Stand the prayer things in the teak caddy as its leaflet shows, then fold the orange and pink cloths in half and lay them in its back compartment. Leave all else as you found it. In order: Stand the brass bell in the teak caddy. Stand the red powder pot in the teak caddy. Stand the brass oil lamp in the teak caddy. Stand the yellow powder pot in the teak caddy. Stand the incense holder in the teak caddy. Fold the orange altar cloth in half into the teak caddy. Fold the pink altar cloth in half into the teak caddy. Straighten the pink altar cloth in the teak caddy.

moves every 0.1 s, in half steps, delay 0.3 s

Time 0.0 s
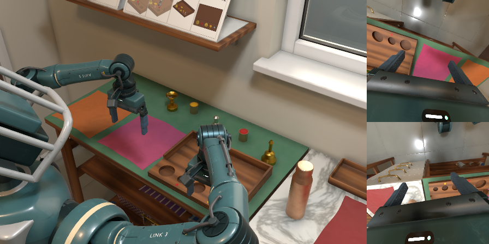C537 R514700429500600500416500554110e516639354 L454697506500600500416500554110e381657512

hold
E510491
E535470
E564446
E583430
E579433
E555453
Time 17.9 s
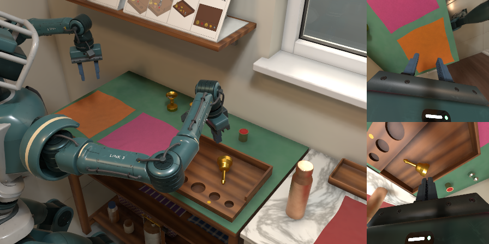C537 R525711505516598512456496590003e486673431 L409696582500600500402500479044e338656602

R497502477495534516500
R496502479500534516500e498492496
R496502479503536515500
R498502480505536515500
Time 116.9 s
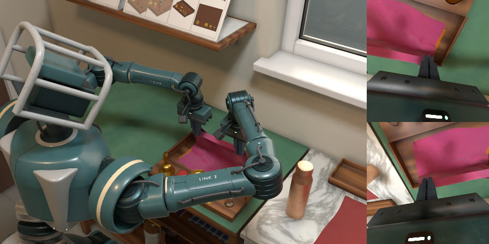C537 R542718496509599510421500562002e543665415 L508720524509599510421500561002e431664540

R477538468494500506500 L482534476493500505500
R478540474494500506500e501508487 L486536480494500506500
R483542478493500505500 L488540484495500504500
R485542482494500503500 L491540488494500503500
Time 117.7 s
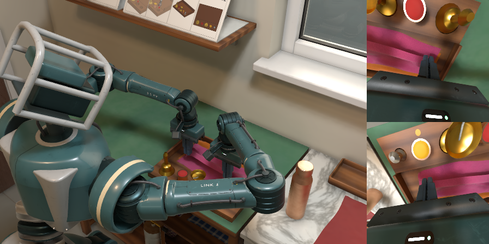C537 R532732483501600500421501562002e544670410 L500734514501600501421500561002e430671542

R500518500 L498516499
hold
L500500500
hold
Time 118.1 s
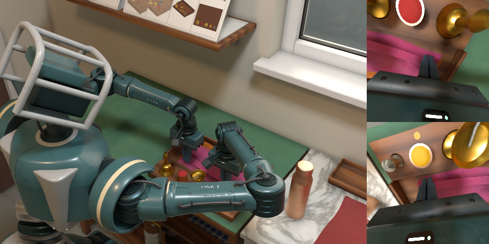C537 R531739482501600500421501562002e544673410 L499741513501600500421500561002e431675542

hold
hold
L502500501
hold
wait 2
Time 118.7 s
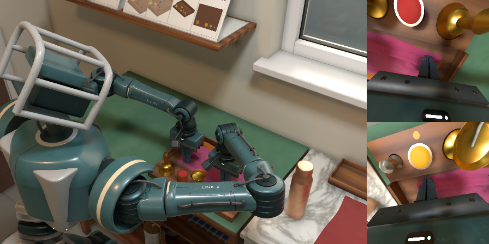C537 R531740482501600500421501562002e544673410 L499741513501600500421500561002e431675542

R501500498500500500518 L498500496499500502518
R502500497 L493500496
R505500496 L492500498500500500500
R507498495 L490500501
R513500489 L483500509
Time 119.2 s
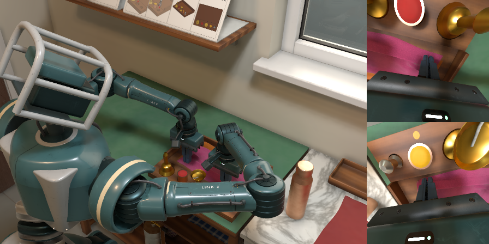C537 R531740482501600500421501562007e544673409 L499741513500600500421500561002e431675542

R522500483 L478500515
R526500478 L475500520e475490520
R525498480e497494477 L475498520
R521488484e498494480 L478488517
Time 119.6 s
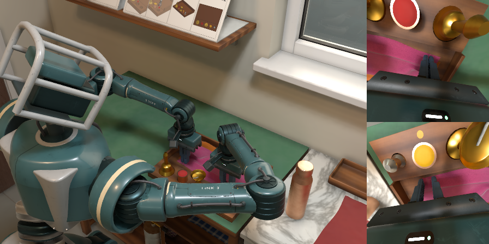C537 R532740481501600500421501562020e544673408 L497741513500600500421500561006e429675544

R516474488e497488485 L484474512
R509454492 L492454507
R504436498500500500503 L495438501
R498424499 L498424499500500500503
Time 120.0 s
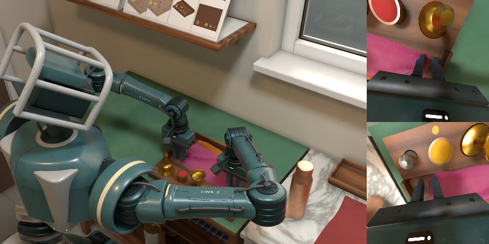C537 R537739477501600500421500562020e544673403 L492740517501600500421500561020e424673548

R498422496500500500516 L498420496500500500518
R493414492 L495412493
R489404487500500500522 L492404491500500500522
R486402485 L489402487
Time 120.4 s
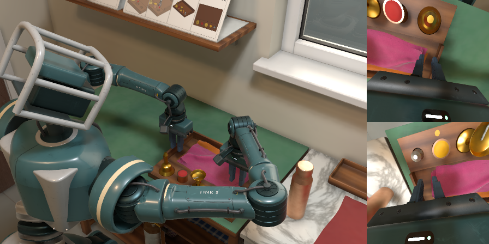C537 R539727476501600500421500562023e543669401 L491728518501600500421500561022e422667548

R488408484497500501513e493466496 L489408487499500502513
R491428488 L493428489
R493450492 L493450492
R496474495500500500500 L496474495
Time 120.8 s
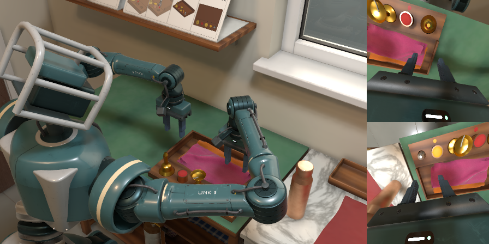C537 R536708473501600501421500562054e542664399 L489709516501600500421501561053e420658547

hold
hold
hold
hold
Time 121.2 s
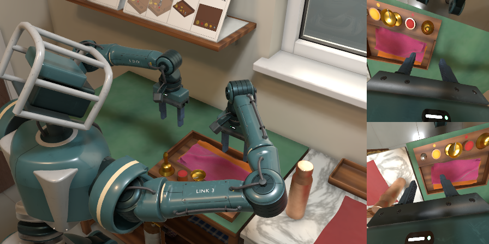C537 R535696471501600500421501561060e541660399 L488697514500600500421500561060e420652546

hold
hold
hold
hold
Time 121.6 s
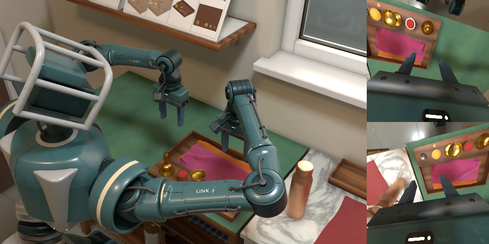C537 R535696471501600500421501561060e541660399 L488697514500600500421500561060e420652546

hold
hold
hold
hold
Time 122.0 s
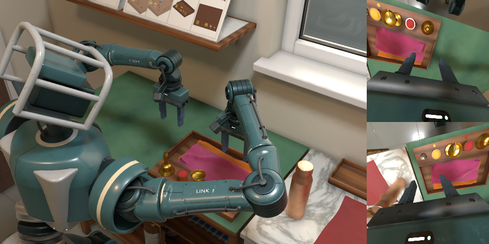C537 R535696471501600500421501561060e541660399 L488698514500600500421500561060e420652546

done
